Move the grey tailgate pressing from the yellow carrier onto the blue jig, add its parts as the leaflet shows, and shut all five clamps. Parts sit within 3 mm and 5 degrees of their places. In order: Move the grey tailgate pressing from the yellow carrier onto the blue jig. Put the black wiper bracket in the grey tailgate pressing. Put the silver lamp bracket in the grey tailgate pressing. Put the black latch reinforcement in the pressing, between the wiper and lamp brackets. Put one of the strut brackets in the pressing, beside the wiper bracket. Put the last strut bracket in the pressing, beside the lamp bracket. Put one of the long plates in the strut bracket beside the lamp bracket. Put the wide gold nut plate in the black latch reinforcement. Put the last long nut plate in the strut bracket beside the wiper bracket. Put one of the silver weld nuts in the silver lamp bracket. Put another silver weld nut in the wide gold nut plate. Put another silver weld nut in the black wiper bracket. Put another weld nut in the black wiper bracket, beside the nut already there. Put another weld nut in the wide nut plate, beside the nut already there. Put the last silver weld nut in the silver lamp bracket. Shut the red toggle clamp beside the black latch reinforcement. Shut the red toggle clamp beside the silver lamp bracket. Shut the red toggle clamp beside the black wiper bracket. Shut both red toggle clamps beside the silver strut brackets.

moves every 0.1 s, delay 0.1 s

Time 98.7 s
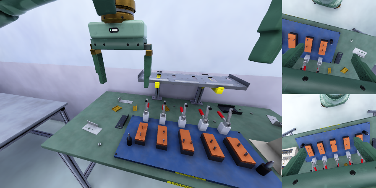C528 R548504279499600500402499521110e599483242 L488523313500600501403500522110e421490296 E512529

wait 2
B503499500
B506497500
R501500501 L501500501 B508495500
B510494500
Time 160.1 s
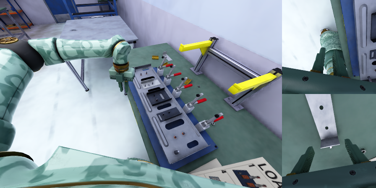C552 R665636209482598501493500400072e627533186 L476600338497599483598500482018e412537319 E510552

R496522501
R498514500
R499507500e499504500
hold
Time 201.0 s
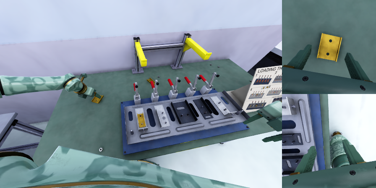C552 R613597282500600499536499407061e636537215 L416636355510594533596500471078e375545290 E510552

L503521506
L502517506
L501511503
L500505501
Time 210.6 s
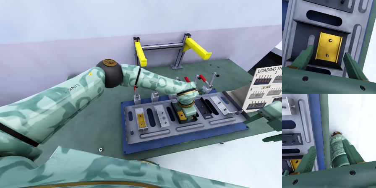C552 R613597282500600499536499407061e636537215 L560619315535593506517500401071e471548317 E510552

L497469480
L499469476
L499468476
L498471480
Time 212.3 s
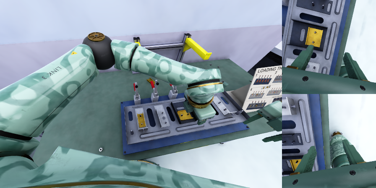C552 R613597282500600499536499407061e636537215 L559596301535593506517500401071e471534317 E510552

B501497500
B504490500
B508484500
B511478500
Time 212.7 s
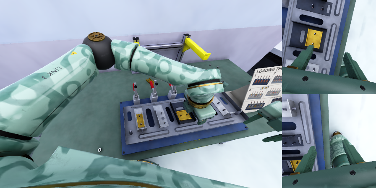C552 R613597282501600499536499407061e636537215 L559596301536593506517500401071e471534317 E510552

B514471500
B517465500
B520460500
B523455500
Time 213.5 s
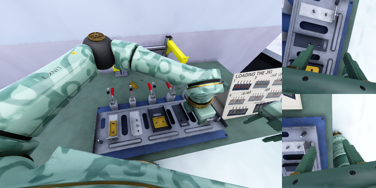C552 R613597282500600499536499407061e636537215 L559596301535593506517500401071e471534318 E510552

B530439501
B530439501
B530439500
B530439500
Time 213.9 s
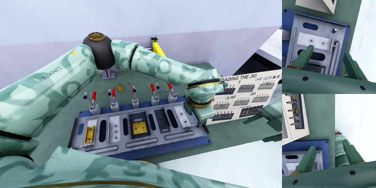C552 R613597282500600499536499407061e633537214 L559596301535593505517500401071e467534316 E510552

B529440500
B528443500
B527446500
B525449500
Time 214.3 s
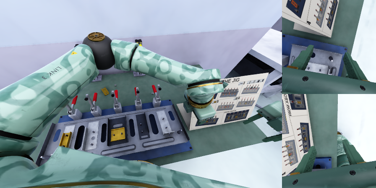C552 R613597282500600499536499407061e633537214 L558596301535593506517500401071e467534316 E510552

B523453500
B521458500
B518463500
B515469500
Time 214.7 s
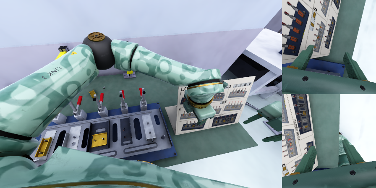C552 R613598282500600499536499407061e634537214 L558596301535593506517500401071e468534317 E510552

B512475500
B509482500
B506489500
L498499499500500500500 B503495500
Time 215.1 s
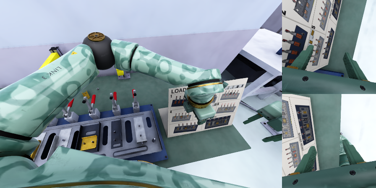C552 R613598282500600499536499407061e635537215 L558596301535593506517500401071e470534317 E510552

hold
hold
L500499500
hold
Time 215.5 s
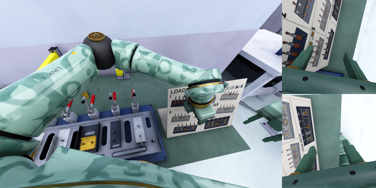C552 R613597282500600499536499407061e636537215 L559596301535593505517500401071e471534317 E510552

hold
hold
L489493504499498500488
L477485508498495501500
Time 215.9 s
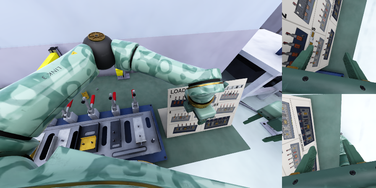C552 R613597282500600499536499407061e636537215 L558596301535594505517499401068e471534317 E510552

L465480513498492502500
L458478516497490502500
L455478516496488502500
L454479517496487503500
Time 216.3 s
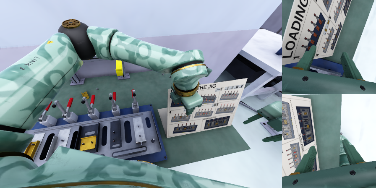C552 R613597282500600499536499407061e636537215 L543587307533594506530496405059e458528321 E510552

L453481518496486503500
L452484518496486503500
L451487518496485503500
L450489518496484504500
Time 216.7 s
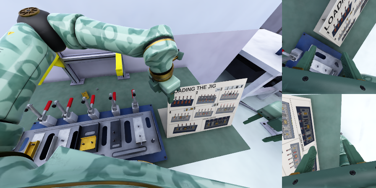C552 R613597282500600499536499407061e636537215 L522579315528596507549492413059e438523323 E510552

L450492518496484504500
L450494518497483503500
L449497519497482503500
L449500519497482504500
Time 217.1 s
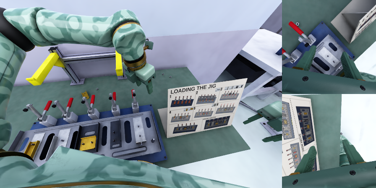C552 R613597282500600499536499407061e636537215 L497576324522597509572490432059e414521318 E510552

L449504519497482504500
L449507519497482503500
L450509518497481503500
L450512518498481503500
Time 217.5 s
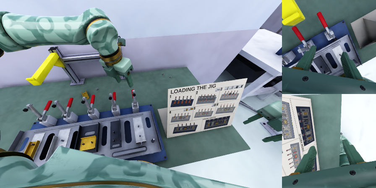C552 R613597282500600499536499407061e636537215 L478578331516598509587490451059e401523312 E510552

L451514518499481503500
L452517518498481503500
L453519518499481503500
L453521517499481503500
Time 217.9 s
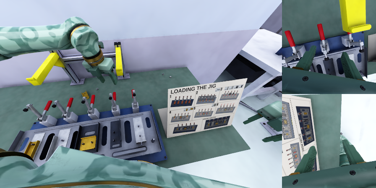C552 R613597282500600499536499407061e636537215 L455586340509599510598493481059e386528302 E510552

L454523517500482503500
L455525517500482503500
L457527516500482503500e489508488
L458528515501482503500e491508489
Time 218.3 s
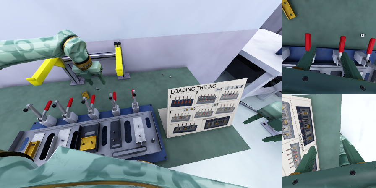C552 R613597282500600499536499407061e636537215 L437596346503599511600496506059e380532297 E510552

L458529515501483502500e492510490
L459531515501484502500e494510493
L460533515502484502500
L462532515502485502500
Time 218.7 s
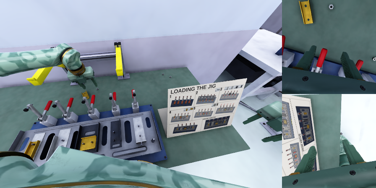C552 R613597282500600499536499407061e636537215 L419609353498599512595499531059e377536293 E510552

L463533514502486502500
L463535514502487502500
L464536514502487501500
L466535513502488501500
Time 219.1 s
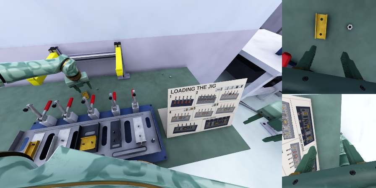C552 R613597282500600499536499407061e636537215 L402624359493599513587500550059e377542293 E510552

L472530511502491501500
L481522508502494501500
L490511504
hold
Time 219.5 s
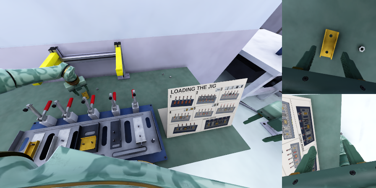C552 R613597282500600499536499407061e636537215 L391636363490599513580500560059e380548295 E510552

L500500500
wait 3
L501500500
L501500501
hold
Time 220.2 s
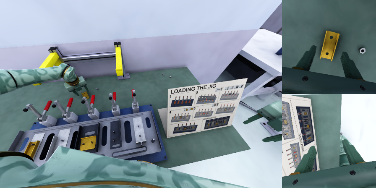C552 R613597282500600499536499407061e636537215 L391636363490599514580500560059e380548295 E510552

hold
hold
L499509500500501500500
L498518501500502500500
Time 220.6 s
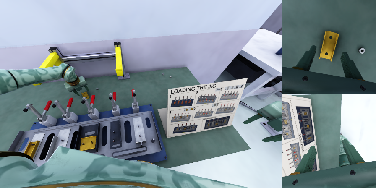C552 R613597282500600499536499407061e636537215 L391637364490598514580500560059e380548295 E510552

L498521502
L498518502
L499513501
L500508501
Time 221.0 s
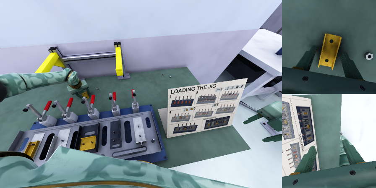C552 R613597282500600499536499407061e636537215 L390645365490599514581500559059e383553297 E510552

L499504500
hold
hold
L500500500500500500460
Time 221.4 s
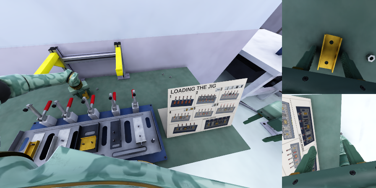C552 R613597282500600499536499407061e636537215 L390647365490599514581500559058e384554298 E510552

L500500500500500500460
L501500500501500500460
hold
hold
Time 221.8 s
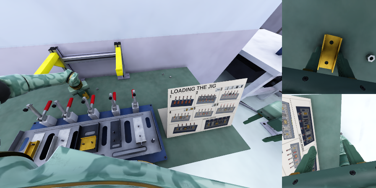C552 R613597282500600499536499407061e636537215 L390647365490598514581500559035e384554298 E510552

hold
L500497499
L501493499
L501487499500500500500
L502482497500502500500
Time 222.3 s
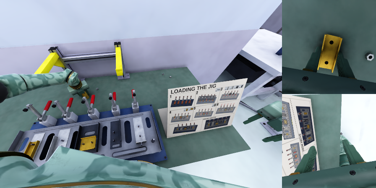C552 R613597282500600499536499407061e636537215 L390645364490598514581500559035e383553297 E510552

L507472493500508500500e489482492
L512462489499515501500
L517456486499522502500
L521455483498526502500
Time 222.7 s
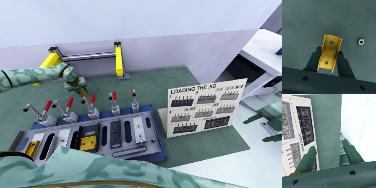C552 R613597282500600499536499407061e636537215 L394632361491598516589501545035e378546293 E510552

L525456482498528502500
L527458481498530502500
L528459479498532502500
L530460478497534502500
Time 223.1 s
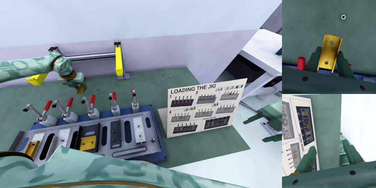C552 R613597282500600499536499407061e636537215 L407611352495598517600506496035e372538284 E510552

L532463477497535502500
L533465477497536502500
L534468476497537502500
L536470475497537502500
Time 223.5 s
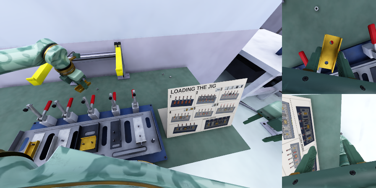C552 R613597282500600499536499407061e636537215 L421595342500599515583508445035e371534283 E510552

L537474475497537502500e506487510
L538478474496538501500e508486513
L540482473496538501500e512487515
L541486472497537501500e515487519
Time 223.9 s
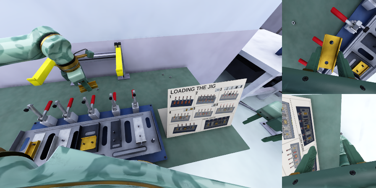C552 R613598282500600499536499407061e636537215 L436587332504599510547507412035e373531286 E510552

L542491472497537500500
L542496472496537500500
L543502472496537499500
L544508472496538499500
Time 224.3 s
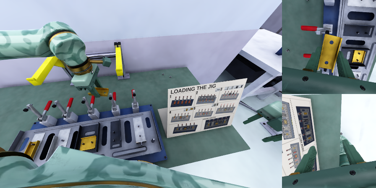C552 R613597282500600499536499407061e636537215 L454584320506600503493503400035e381525296 E510552

L543515472496537499500
L542520472496536498500
L540525473496536497500
L538529475497534497500e542510526
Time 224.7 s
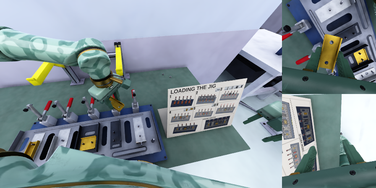C552 R613597282500600499536499407061e636537215 L474593307506600493436498423035e400526312 E510552

L536533477497532496500
L535535478497531496500
L532538479497528496500
L530538482497525496500
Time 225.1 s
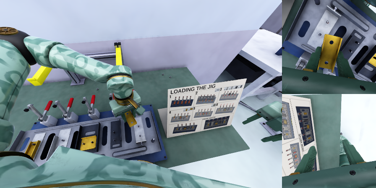C552 R613598282500600499536499407061e636537215 L487607299506599486410499455035e414532320 E510552

L524533485497520497500
L517525489498514498500
L509514494500507498500
L503504498500502499500
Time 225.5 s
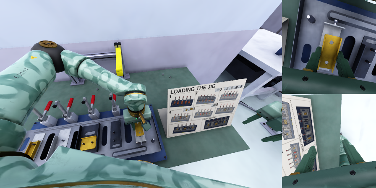C552 R613598282500600499536499407061e636537215 L496620293504598482402501480035e429541323 E510552

hold
hold
L500503499500501499500
L500507498
